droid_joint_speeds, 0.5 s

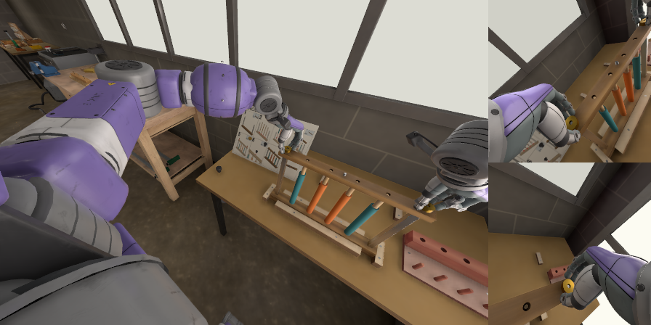R joints 116 33 -118 96 66 -84 115, 535 -189 309, 0 0 -100, 67 -75 0, 30, tips 14 25 124, 24 70 125, 7 70 124, -10 42 57. L joints 103 54 -99 100 73 -49 29, 532 192 307, -1 1 -100, -92 40 1, 30, tips 17 -25 124, 24 -69 125, 6 -70 126, -10 -41 57. Torso joints 525. Base. Head 37 44. Camera 87 49 665, 58 43 -70, 60 -80 0

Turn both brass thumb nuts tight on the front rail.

[0.11, 0.50, -0.15, 0.19, 0.02, 1.25, -1.83, 0.67, 0.000, 0.000, 0.000, 0.000, 0.002, 0.000, 0.000, 0.000, 0.002, 0.000, -0.002, 0.017, -0.05, -0.43, 0.04, 0.01, -0.59, -1.21, 2.12, 0.67, -0.005, 0.001, 0.000, 0.000, -0.003, 0.000, 0.000, 0.000, 0.000, 0.000, 0.003, 0.018, 0.002, 0.000, 0.000, 0.000, 0.00, 0.00]
